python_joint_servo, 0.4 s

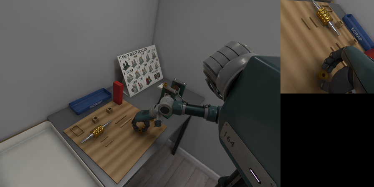R joints -46 6 35 119 32 -44 -5, 203 -393 38, 0 0 -100, 92 -40 0, 23, tips 15 27 124, 25 65 125, 6 65 125, -10 43 56, -22 42 51. Torso joints 845. Base. Camera 351 146 703, -18 -78 -60, -98 14 11
arm.servo_j([-0.809, 0.103, 0.611, 2.072, 0.556, -0.775, -0.095])
arm.gripper.move(0.023)
arm.move_thumb(0.015, 0.027, 0.124)
arm.move_index(0.025, 0.065, 0.125)
arm.move_middle(0.006, 0.065, 0.125)
arm.move_ring(-0.010, 0.043, 0.056)
arm.move_little(-0.022, 0.042, 0.051)
torso.move(0.845)
base.move(0.000, 0.000, 0.000)

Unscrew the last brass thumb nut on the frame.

arm.servo_j([-0.834, 0.040, 0.781, 2.263, 0.469, -0.967, 0.166])
arm.gripper.move(0.034)
arm.move_thumb(0.015, 0.022, 0.124)
arm.move_index(0.024, 0.072, 0.125)
arm.move_middle(0.006, 0.072, 0.125)
arm.move_ring(-0.010, 0.041, 0.061)
arm.move_little(-0.022, 0.040, 0.055)
